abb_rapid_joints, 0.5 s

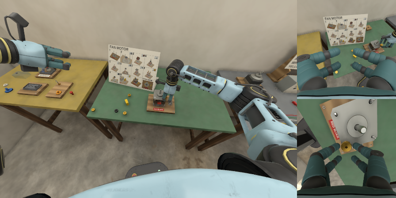R joints 64 45 -70 96 -108 93 -99, 493 -204 939, 0 -1 -100, 84 -54 0, 29, tips 18 -22 131, 19 22 131, -19 20 130, -19 -20 131. L joints 44 48 -5 120 -106 88 -85, 523 225 1237, 67 -47 -57, -58 -82 0, 24, tips 19 20 109, 19 -20 109, -19 -20 109, -19 20 109. Torso joints 750. Base. Camera 127 -13 1442, 60 -11 -79, -17 -99 0
T_ROB_R: MoveAbsJ [64.3,44.7,-70.2,96.2,-108.0,93.1,-99.3], vmax, fine, tool0;
T_ROB_R: g_MoveTo 28.6;
T_ROB_R: Set_thumb [18.1,-22.5,130.9];
T_ROB_R: Set_index [18.6,22.3,131.4];
T_ROB_R: Set_middle [-18.6,20.0,130.4];
T_ROB_R: Set_ring [-18.6,-20.4,130.7];
T_ROB_L: MoveAbsJ [43.8,48.4,-4.9,119.8,-106.5,87.8,-84.7], vmax, fine, tool0;
T_ROB_L: g_MoveTo 23.9;
T_ROB_L: Set_thumb [18.6,20.2,109.0];
T_ROB_L: Set_index [18.6,-19.9,109.2];
T_ROB_L: Set_middle [-18.6,-20.4,108.9];
T_ROB_L: Set_ring [-18.6,20.5,108.8];
Set_torso [749.5];
Set_base [0.0,0.0,0.0];

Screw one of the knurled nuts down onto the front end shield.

T_ROB_R: MoveAbsJ [67.1,44.0,-73.0,93.0,-106.4,91.6,-138.4], vmax, fine, tool0;
T_ROB_R: g_MoveTo 28.4;
T_ROB_R: Set_thumb [18.1,-22.7,131.0];
T_ROB_R: Set_index [18.6,22.5,131.4];
T_ROB_R: Set_middle [-18.6,21.6,130.6];
T_ROB_R: Set_ring [-18.6,-22.0,130.6];
T_ROB_L: MoveAbsJ [43.7,48.4,-4.8,119.8,-106.4,87.8,-84.7], vmax, fine, tool0;
T_ROB_L: Set_thumb [18.6,20.4,108.9];
T_ROB_L: Set_index [18.6,-20.0,109.1];
T_ROB_L: Set_middle [-18.6,-20.1,108.7];
T_ROB_L: Set_ring [-18.6,20.5,108.7];
Set_base [0.2,-0.2,0.0];
